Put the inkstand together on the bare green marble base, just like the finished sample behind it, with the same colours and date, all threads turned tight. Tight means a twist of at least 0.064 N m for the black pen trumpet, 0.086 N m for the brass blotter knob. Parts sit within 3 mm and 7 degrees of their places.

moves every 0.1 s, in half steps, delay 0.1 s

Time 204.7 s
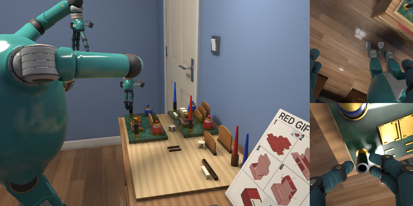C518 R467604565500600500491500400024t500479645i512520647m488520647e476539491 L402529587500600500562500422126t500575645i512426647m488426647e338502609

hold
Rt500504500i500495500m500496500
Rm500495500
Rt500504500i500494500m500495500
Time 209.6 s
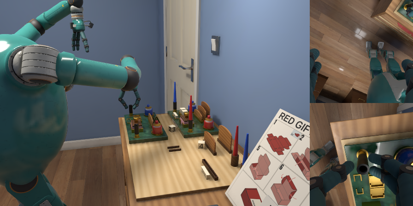C518 R467604564500600500598500522023t500480645i512520647m488520646e473550490 L402529587500600500562500422126t500575645i512426647m488426647e338502609

R502502498500390500500t500500501
R502500500500390500500
R502498500500390500500
R502500500500390500500e508482499
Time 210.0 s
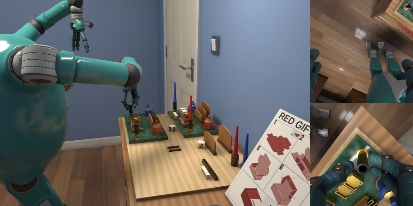C518 R467604564500600500550500587023t500479645i512520647m488520646e474548490 L402529587500600500562500422126t500575645i512426647m488426647e338502609

R502500500500390500500
R502500500500390500500
R502498500500392500500
R500500500500392500500
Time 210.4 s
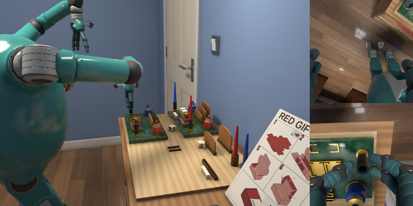C518 R467604564500600500470500595023t500480646i512520647m488520646e476545490 L402529587500600500562500422126t500575645i512426647m488426647e338502609

R500500502502390500500
R502500502500390500500
R502500502500390500500e500484504
R500500502500390500500
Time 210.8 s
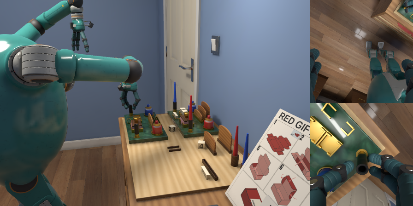C518 R468604564500600500410500543023t500480646i512520647m488520646e476543490 L402529587500600500562500422126t500575645i512426647m488426647e338502609

R500500502500390500500
R498500502500392500500
R500500502500390500500
R500500500500390500500
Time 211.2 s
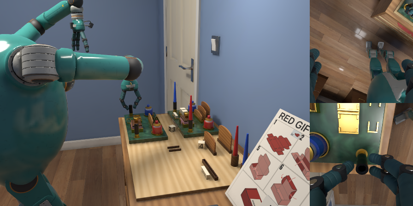C518 R468604564500600500407500463023t500480646i512520647m488520646e476541491 L402529587500600500562500422126t500575645i512426647m488426647e338502609

R498500500500390500500e502488502
R498500500502390500500
R498500500502398500500
R500498500500436500500
